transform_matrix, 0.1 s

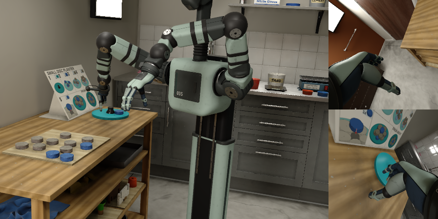R 137 -588 87, -1 1 -100, -58 -81 0, 44, tips 13 0 105, 12 78 106, 5 36 63, -8 34 55. L 516 84 278, 0 0 -100, -100 0 0, 81, tips 13 10 103, 18 -89 104, 3 -89 105, -11 -90 102. Base. Camera 1334 951 549, -73 -65 -23, -68 73 6
right matrix: 0.814 -0.581 -0.011 0.137 -0.581 -0.814 0.007 -0.588 -0.013 0.001 -1.000 0.087; gripper: 0.044; thumb: 0.013 0.000 0.105; index: 0.012 0.078 0.106; middle: 0.005 0.036 0.063; ring: -0.008 0.034 0.055
left matrix: 0.000 -1.000 -0.002 0.516 -1.000 0.000 0.003 0.084 -0.003 0.002 -1.000 0.278; gripper: 0.081; thumb: 0.013 0.010 0.103; index: 0.018 -0.089 0.104; middle: 0.003 -0.089 0.105; ring: -0.011 -0.090 0.102
base: 0.000 0.000 0.000

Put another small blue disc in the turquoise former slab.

right matrix: 0.834 -0.552 -0.004 0.183 -0.552 -0.834 0.005 -0.565 -0.006 -0.002 -1.000 0.086; index: 0.013 0.078 0.106
left matrix: -0.001 -1.000 -0.001 0.516 -1.000 0.001 0.001 0.084 -0.001 0.001 -1.000 0.278
